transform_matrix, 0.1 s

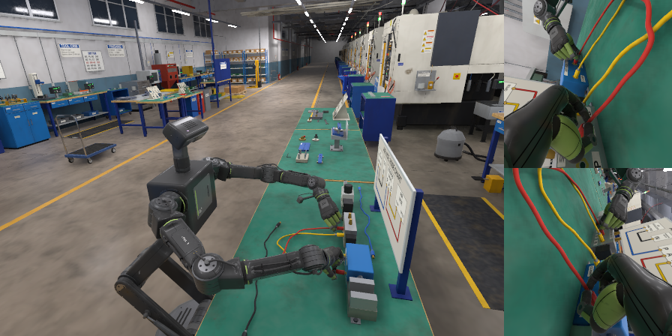R 647 -167 34, 52 16 -84, -3 98 17, 0, tips 20 36 104, 19 53 107, 6 45 63, -10 42 56, -22 42 51. L 647 94 37, 55 -14 -83, 0 98 -17, 0, tips 18 -37 106, 19 -53 109, 7 -45 63, -10 -43 55, -22 -42 51. Base. Camera 593 -1008 743, -25 90 -36, 97 25 -5
right matrix: -0.855 -0.028 0.519 0.647 0.066 0.985 0.161 -0.167 -0.515 0.172 -0.840 0.034; gripper: 0.000; thumb: 0.020 0.036 0.104; index: 0.019 0.053 0.107; middle: 0.006 0.045 0.063; ring: -0.010 0.042 0.056; little: -0.022 0.042 0.051
left matrix: -0.838 0.000 0.546 0.647 -0.094 0.985 -0.145 0.094 -0.538 -0.173 -0.825 0.037; gripper: 0.000; thumb: 0.018 -0.037 0.106; index: 0.019 -0.053 0.109; middle: 0.007 -0.045 0.063; ring: -0.010 -0.043 0.055; little: -0.022 -0.042 0.051
base: 0.000 0.000 0.000

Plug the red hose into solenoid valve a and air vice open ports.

right matrix: -0.843 -0.008 0.538 0.656 0.086 0.985 0.149 -0.172 -0.531 0.172 -0.830 0.037; thumb: 0.020 0.055 0.094; index: 0.024 0.033 0.094; little: -0.021 0.042 0.051
left matrix: -0.839 0.000 0.544 0.649 -0.094 0.985 -0.144 0.095 -0.536 -0.172 -0.826 0.036; thumb: 0.021 -0.059 0.091; index: 0.024 -0.032 0.092; middle: 0.007 -0.045 0.062; ring: -0.011 -0.043 0.056; little: -0.021 -0.042 0.051
